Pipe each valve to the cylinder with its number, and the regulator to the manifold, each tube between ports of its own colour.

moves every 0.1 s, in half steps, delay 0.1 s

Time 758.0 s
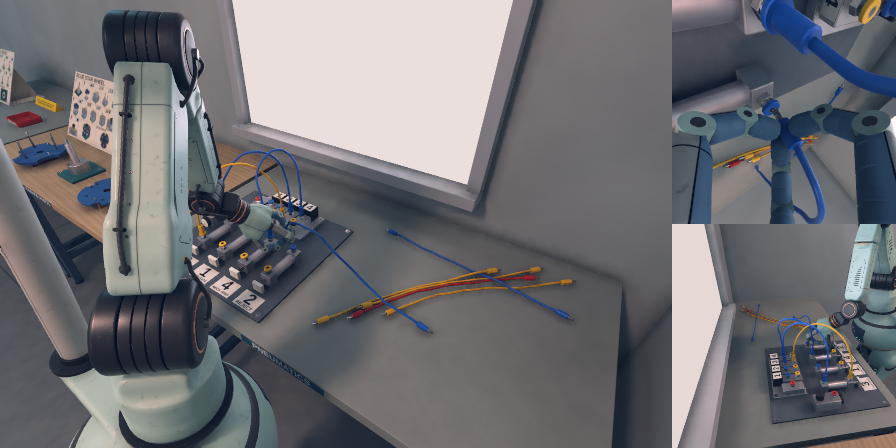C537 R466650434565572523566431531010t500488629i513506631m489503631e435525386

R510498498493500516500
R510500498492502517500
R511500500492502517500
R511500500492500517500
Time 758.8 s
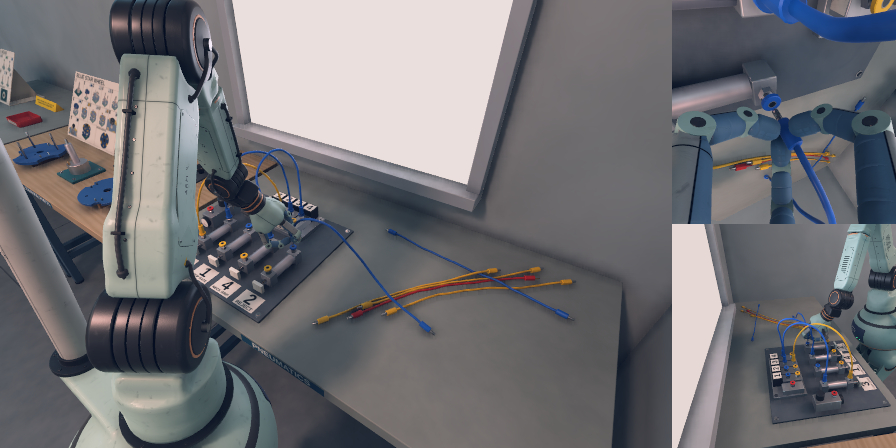C537 R469650433551585516577447535010t500488629i513506631m489504631e442521381

hold
hold
hold
Ri489497493
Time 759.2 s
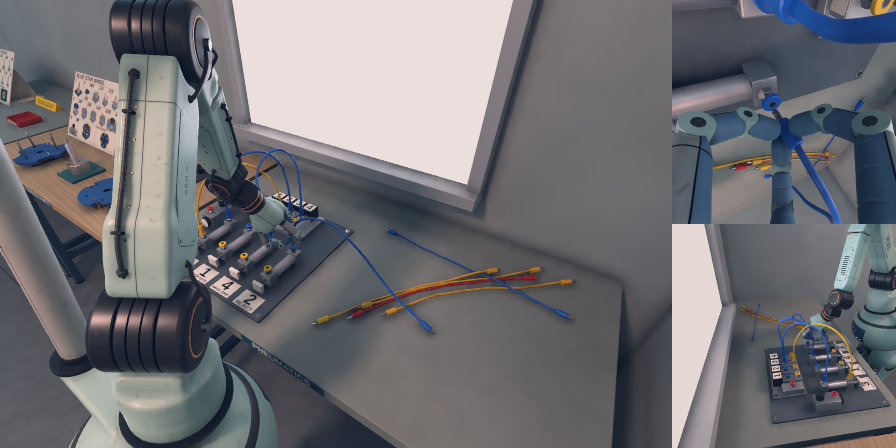C537 R469650433551585516577447535010t500488629i513506631m489504631e442521381

hold
hold
R499506501t500501499i488496492m513500492
R499510504t500502499i487496492m514499492
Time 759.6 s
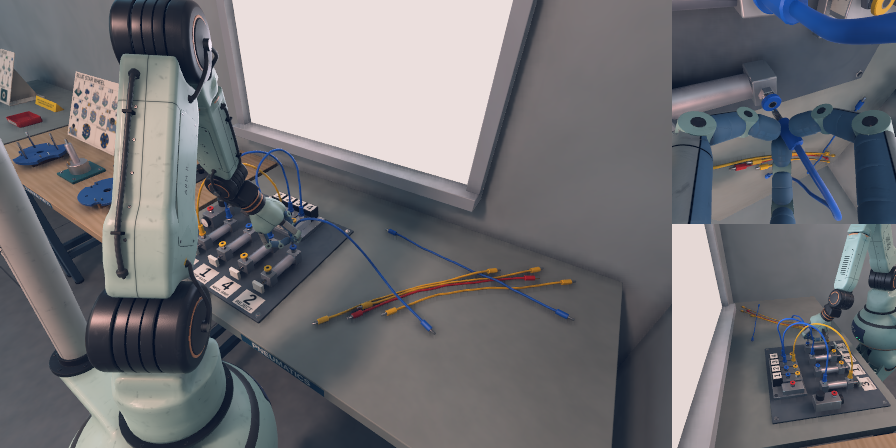C537 R469650433551585516577447535010t500488629i513506631m489504631e442521381

R501510501i487496491m514499491
R506508500
R506506497
R504506498
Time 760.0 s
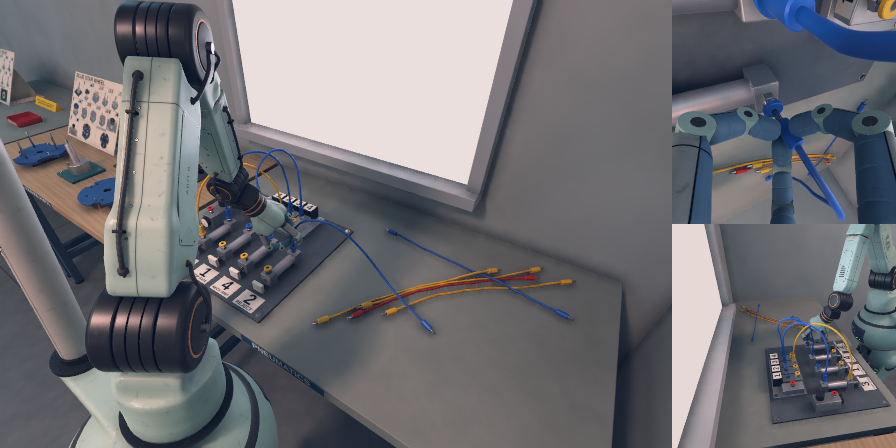C537 R470652434551585516577447535009t500488629i513506631m489504631e443522382

R501506499
R500506500
R496506502497500500500t500501500
R492506500496500499500
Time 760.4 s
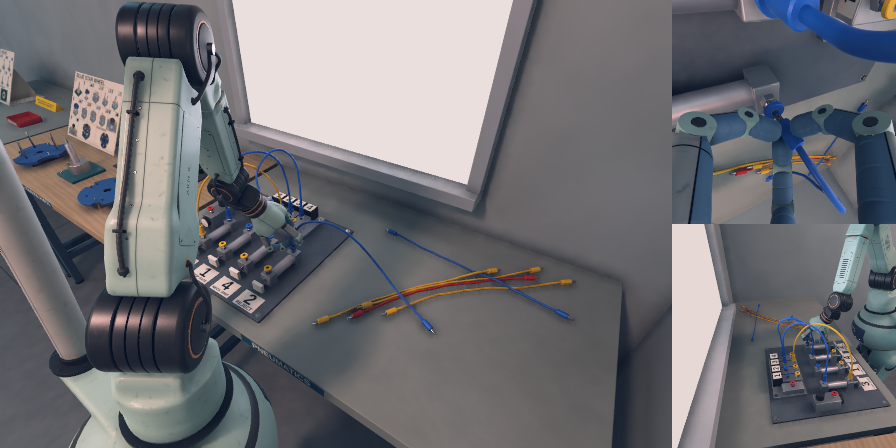C537 R470652434551585516577447536009t500489628i513507631m489505631e443523383

R494508500
R497510500t500501499i488494492m512495492
R497512500
R497512500
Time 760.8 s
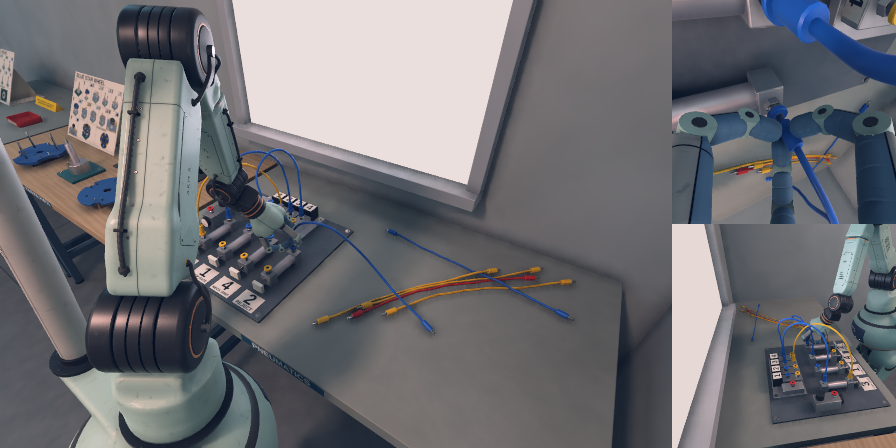C537 R469654434551585515577447536009t500489628i513507631m488504631e442523384

Ri489494493
hold
hold
Rm513497491
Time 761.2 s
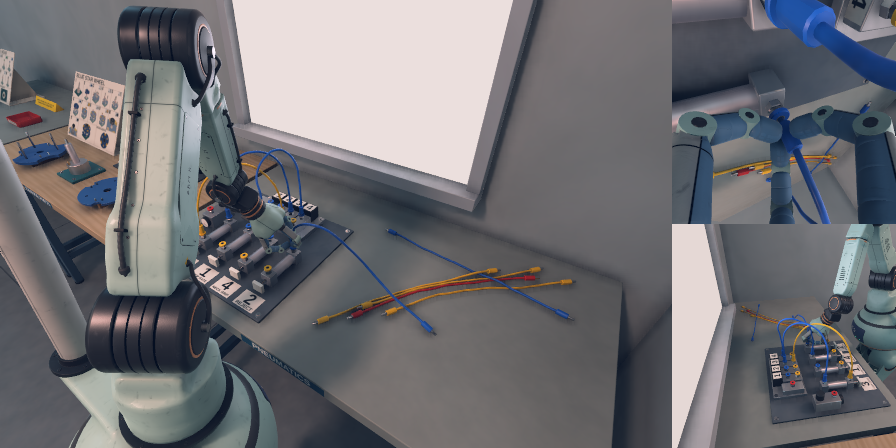C537 R469654433551584515577447536009t500489627i512507630m488503631e442524385

hold
hold
Ri495496497m507499496
Ri499500500m501500500
Rt500498500i502501500m498501500
